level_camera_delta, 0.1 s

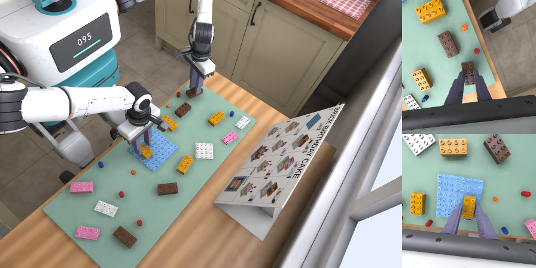R -101 812 451, 0 100 -1, -62 0 -78, 36. L 73 809 728, 0 100 0, -58 0 81, 24. Base. Camera 866, 10 84 53, 99 -12 0

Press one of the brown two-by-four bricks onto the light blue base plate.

R516490478500501500504 L481470472500495500476 B500500500
